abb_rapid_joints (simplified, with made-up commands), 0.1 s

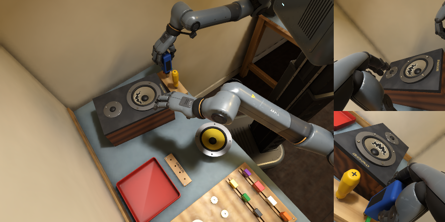R joints -7 22 -13 117 20 -67 0, 497 -231 191, 0 0 -100, 94 33 0, 36, tips 16 21 123, 26 73 125, 6 74 125, -14 66 121. L joints -1 29 -29 124 23 -50 5, 517 77 276, 27 -22 -94, -76 55 -35, 96, tips 17 13 122, 29 -106 123, 6 -107 125, -18 -107 121. Torso joints 861. Base. Camera 558 442 928, -2 -48 -87, -98 19 -9
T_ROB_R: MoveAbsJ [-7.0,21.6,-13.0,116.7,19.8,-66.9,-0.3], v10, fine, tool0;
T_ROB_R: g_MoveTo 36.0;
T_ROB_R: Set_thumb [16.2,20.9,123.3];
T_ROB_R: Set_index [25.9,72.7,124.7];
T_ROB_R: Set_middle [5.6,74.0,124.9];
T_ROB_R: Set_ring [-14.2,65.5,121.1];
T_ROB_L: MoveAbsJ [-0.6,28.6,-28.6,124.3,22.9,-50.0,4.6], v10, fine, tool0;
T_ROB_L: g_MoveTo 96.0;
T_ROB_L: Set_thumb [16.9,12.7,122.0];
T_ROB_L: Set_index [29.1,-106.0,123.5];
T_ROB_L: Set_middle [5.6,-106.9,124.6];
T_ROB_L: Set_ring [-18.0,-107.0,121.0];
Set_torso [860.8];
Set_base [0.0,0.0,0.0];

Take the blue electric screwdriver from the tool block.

T_ROB_R: MoveAbsJ [-5.6,22.6,-11.7,121.1,21.1,-72.3,1.2], v200, fine, tool0;
T_ROB_R: g_MoveTo 21.4;
T_ROB_R: Set_thumb [20.5,51.5,113.4];
T_ROB_R: Set_index [23.9,51.8,118.7];
T_ROB_R: Set_middle [5.6,62.0,121.6];
T_ROB_R: Set_ring [-14.4,65.4,121.1];
T_ROB_L: MoveAbsJ [-0.7,28.6,-28.5,124.4,22.9,-49.9,4.6], v10, fine, tool0;
T_ROB_L: Set_thumb [16.8,12.6,122.0];
